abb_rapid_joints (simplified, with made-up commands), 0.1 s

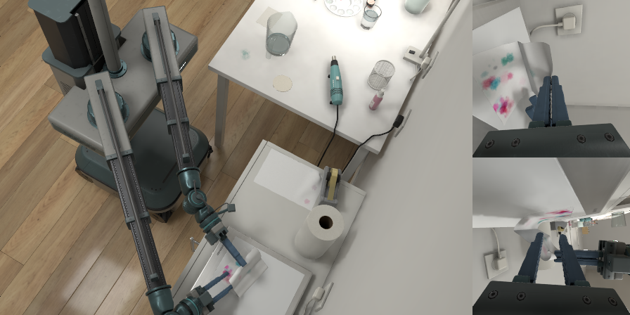R joints 41 194 194 68 -109 -84, 724 -482 870, 34 87 -35, -88 42 21, 28. L joints -48 142 147 -70 -28 -18, 736 -422 916, 92 -35 -16, 15 -6 99, 2. Torso joints 467. Camera 811 -786 2423, -16 40 -90, 87 49 6
T_ROB_R: MoveAbsJ [41.2,193.7,193.8,68.1,-108.8,-84.3], v10, fine, tool0;
T_ROB_R: g_MoveTo 28.4;
T_ROB_L: MoveAbsJ [-47.5,142.2,146.7,-70.4,-28.3,-17.7], v10, fine, tool0;
T_ROB_L: g_MoveTo 1.7;
Set_torso [466.6];

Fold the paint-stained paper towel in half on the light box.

T_ROB_R: MoveAbsJ [41.2,193.9,194.0,68.1,-109.0,-74.7], v10, fine, tool0;
T_ROB_L: MoveAbsJ [-47.5,142.2,146.7,-70.5,-28.3,-17.6], v10, fine, tool0;
T_ROB_L: g_MoveTo 0.0;
